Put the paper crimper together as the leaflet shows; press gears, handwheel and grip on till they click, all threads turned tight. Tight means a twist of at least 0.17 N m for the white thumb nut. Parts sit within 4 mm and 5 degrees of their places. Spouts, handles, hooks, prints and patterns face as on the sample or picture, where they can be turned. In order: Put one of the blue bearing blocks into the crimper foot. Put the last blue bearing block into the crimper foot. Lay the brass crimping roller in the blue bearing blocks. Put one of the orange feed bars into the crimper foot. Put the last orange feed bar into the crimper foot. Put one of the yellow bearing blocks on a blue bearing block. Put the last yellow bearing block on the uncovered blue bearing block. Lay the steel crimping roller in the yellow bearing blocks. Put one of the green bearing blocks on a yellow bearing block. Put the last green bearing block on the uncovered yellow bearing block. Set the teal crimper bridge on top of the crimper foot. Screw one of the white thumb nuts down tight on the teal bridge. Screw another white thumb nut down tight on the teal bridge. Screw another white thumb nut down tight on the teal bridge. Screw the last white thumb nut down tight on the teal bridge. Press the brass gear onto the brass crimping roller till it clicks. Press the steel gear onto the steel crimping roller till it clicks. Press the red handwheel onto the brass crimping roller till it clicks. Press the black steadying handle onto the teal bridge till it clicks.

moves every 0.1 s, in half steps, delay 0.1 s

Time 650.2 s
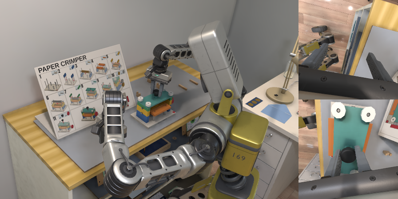C534 R530722584500600500410500544041e590678622 L485716479500600500431500572086e497675409

hold
hold
hold
hold
R500492500
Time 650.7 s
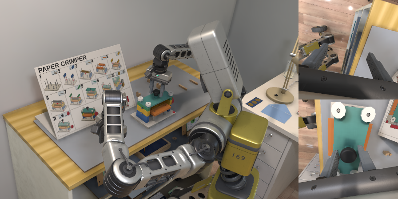C534 R530721584500600500410500544041e591678622 L485715479500600500431500572086e497675409

R500482500
R504468502
R514456504
R531450509
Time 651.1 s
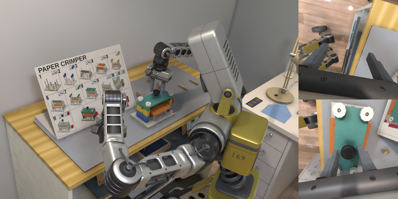C534 R531716584500600500410500544041e591676622 L485715479500600500431500572086e497675409

R546448515500500500539e546476504
R557452520e558474503
R559456520e562480502
R546468515e546488500
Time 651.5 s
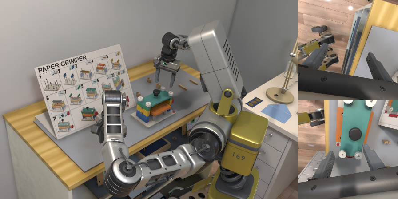C534 R541705588499600501410499544080e603671622 L485715479500600500431500572086e497675409

R529480508
R514492504
hold
hold
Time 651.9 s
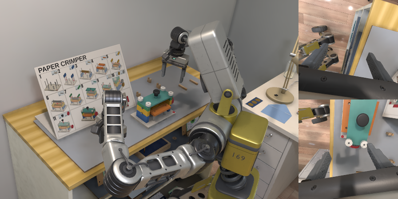C534 R547701590500600500410500544080e607671622 L485715479500600500431500572086e497675409

hold
hold
hold
hold
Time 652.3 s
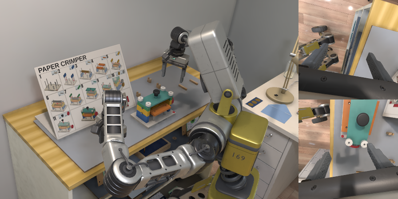C534 R547701590500600501410500544080e606671622 L485715479500600500431500572086e497675409

hold
hold
hold
hold
